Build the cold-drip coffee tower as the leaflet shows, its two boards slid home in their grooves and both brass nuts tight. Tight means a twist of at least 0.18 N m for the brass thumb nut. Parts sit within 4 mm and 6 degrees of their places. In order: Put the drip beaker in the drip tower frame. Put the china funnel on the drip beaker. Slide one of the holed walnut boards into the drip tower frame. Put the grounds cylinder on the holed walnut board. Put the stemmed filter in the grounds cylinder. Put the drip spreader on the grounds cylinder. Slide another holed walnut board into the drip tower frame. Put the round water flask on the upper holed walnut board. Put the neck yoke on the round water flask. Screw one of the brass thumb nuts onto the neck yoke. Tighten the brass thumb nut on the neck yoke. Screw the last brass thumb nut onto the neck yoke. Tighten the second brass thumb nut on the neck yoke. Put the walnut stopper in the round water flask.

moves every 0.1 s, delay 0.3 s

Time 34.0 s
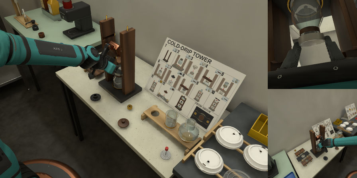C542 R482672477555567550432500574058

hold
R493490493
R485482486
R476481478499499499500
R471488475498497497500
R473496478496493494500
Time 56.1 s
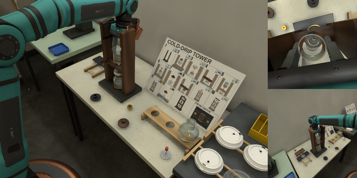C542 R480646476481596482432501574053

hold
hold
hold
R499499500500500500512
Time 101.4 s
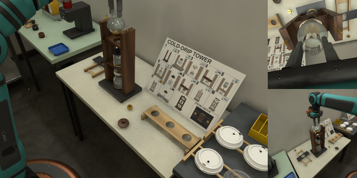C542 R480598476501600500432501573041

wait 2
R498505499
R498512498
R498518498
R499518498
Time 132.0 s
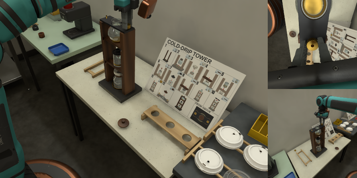C542 R493605463500600500561500579025

R499500499499568500500
R499500499500564500500
R499500499500544500500
R499500499500522500500
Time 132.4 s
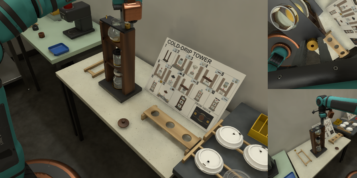C542 R493605463500600500600500509025

hold
hold
hold
R499500499500477500510
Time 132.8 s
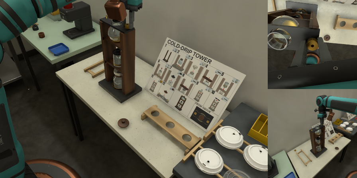C542 R493605463500600500587500452025

R499500499500454500500
R499500499500437500500
R498499499500433500500
R498498500500432500500
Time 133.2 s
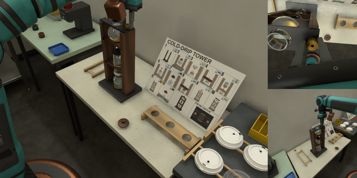C542 R493605463500600500590500456028

R499498500500432500500
R499499500500432500500
R499499499500433500500
R499499499500433500500
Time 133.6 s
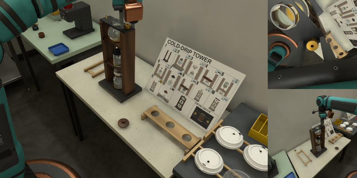C542 R493605463500600500595500533035

R499498499501433500500
R499499499501433500500
R499499499501433500500
R499499499501433500500
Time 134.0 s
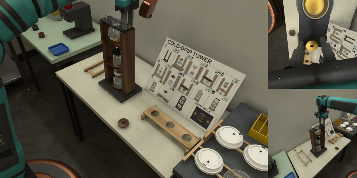C542 R493605463499600499540501592035

R499499500500432500500
R499498499500432500500
R499498499500433500500
R499498499501433500500
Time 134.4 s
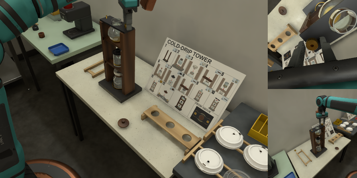C542 R493605463499600500459500591035

R499499499501433500500
R499499500501433500500
R499499500500433500500
R499499500500433501500
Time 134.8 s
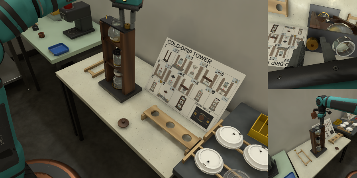C542 R493605463500600499405500531035

R499499499500432501500
R499499499500432500500
R499499499500433500500
R498498499500433500500
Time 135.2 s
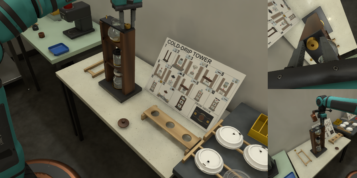C542 R493605463500600500413500451035

R499499499500433500500
R499499499500433500500
R499499500500436500500
R499499500500455500500
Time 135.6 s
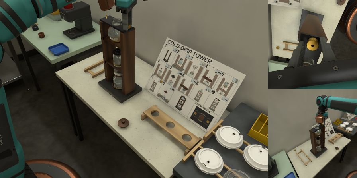C542 R493605463500600500477500403035

hold
hold
hold
hold
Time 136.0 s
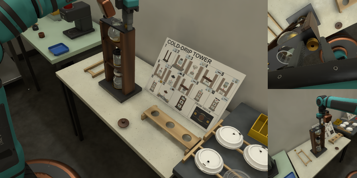C542 R493605463500600500550500413035

R499498499499523500485
R499498499499546500500
R499498500500563500500
R499498500500567499500
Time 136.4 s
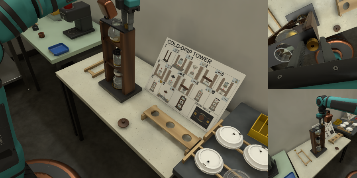C542 R493605463500600500555500416035

R499498500500567499494
R499498500500567499500
R499498500500567500500
R499498500500568500500
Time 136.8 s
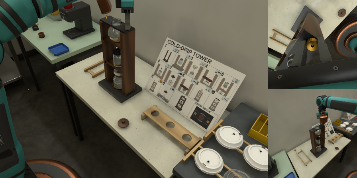C542 R493605463500600500493500400025

R499498500500568500500
R498498500500568499500
R498498500500567499500
R499498500500567499500
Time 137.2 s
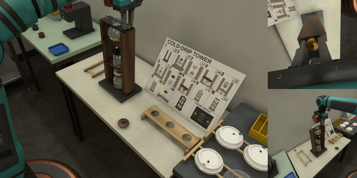C542 R493605463500600500422499437025

R499498500500567499500
R499498500500568499500
R499498500500568499500
R499498500500567499500
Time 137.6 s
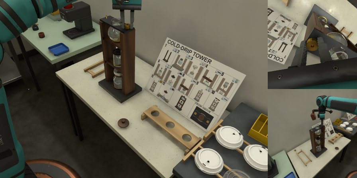C542 R493605462499600500401500515025

R499498500499567499500
R499498500499567500500
R499498500499568500500
R500498500499568500500
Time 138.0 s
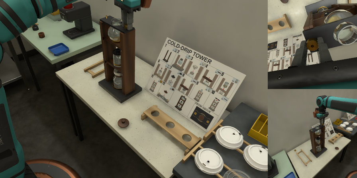C542 R493605463499600500445499583025

R500498500499567499500
R499498500499567500500
R499498500499567500500
R499498500499568500500
